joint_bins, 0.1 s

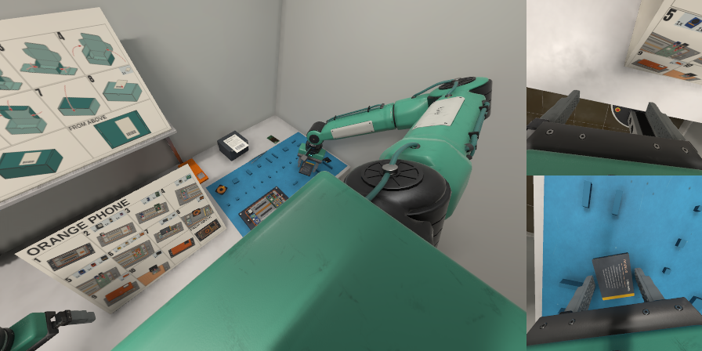R joints 61 90 -99 104 79 -53 -96, 374 -576 21, 0 1 -100, 92 40 0, 66. L joints 21 71 -35 137 69 -94 56, 365 332 154, 0 0 -100, 2 -100 0, 110. Torso joints 708. Base. Head -42 53. Camera 108 -50 689, 44 -40 -80, -67 -75 0

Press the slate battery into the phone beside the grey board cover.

128 128 128 128 128 128 128 153 128 128 128 128 128 128 128 255 128 128 128 128 128 128
